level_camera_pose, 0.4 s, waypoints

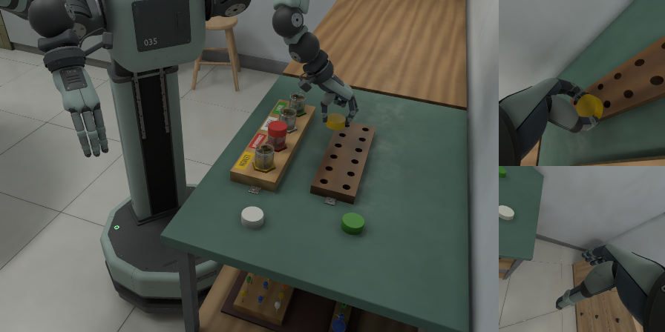R -260 436 650, 0 100 0, 48 0 -87, 81, tips 13 -10 103, 18 89 104, 3 90 105, -11 90 102. L 231 573 944, 0 100 0, -100 0 4, 39, tips 13 -13 104, 20 -65 106, 5 -65 105, -9 -35 47. Base. Camera 667, 2 61 79, 100 -3 0
R435609412500600500548500413081t500500500i500500500m500500500r500500500 L558643486500600500400500504039t500500500i500500500m500500500r500500500 B500500500

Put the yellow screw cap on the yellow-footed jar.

R435609412500600500549500413081 L532637471500600499401500484024t503467489i498519496m500518494
